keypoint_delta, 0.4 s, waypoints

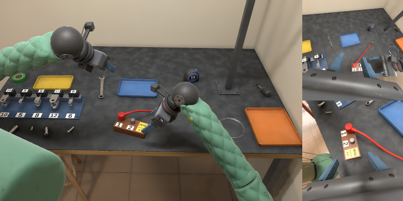R 1 730 693, -55 81 20, 34 0 94, 88. L -154 524 760, 34 75 57, 86 0 -51, 52. Camera 1601, 1 67 74, 100 -1 0

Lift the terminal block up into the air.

R496504501503502498499502499 L501504503501500498501501498
